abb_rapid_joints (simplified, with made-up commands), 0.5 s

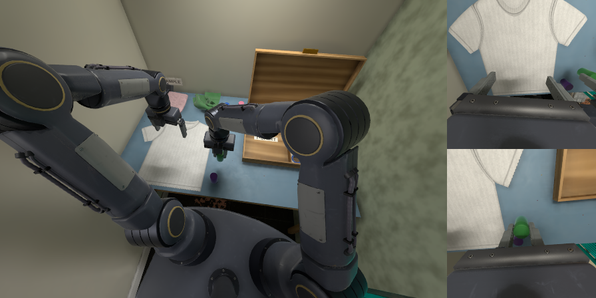R joints -50 54 -4 87 -13 54 47, 379 141 106, 0 0 -100, 16 -99 0, 31. L joints 14 11 -2 107 -22 58 -5, 389 353 174, 0 0 -100, 0 -100 0, 110. Torso joints 465. Base. Head 17 57. Camera 39 23 706, 52 16 -84, 29 -96 0
T_ROB_R: MoveAbsJ [-49.8,54.5,-3.5,87.1,-13.1,53.9,47.4], v10, fine, tool0;
T_ROB_R: g_MoveTo 30.7;
T_ROB_L: MoveAbsJ [13.9,11.1,-2.2,107.0,-22.3,58.2,-4.8], v10, fine, tool0;
T_ROB_L: g_MoveTo 110.0;
Set_torso [465.2];
Set_base [0.0,0.0,0.0];
Set_head [17.1,57.0];

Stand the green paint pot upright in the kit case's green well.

T_ROB_R: MoveAbsJ [-39.6,46.9,-5.8,94.7,-15.6,51.4,37.3], v300, fine, tool0;
T_ROB_R: g_MoveTo 26.9;
T_ROB_L: MoveAbsJ [14.0,11.1,-2.2,107.0,-22.3,58.2,-4.9], v10, fine, tool0;
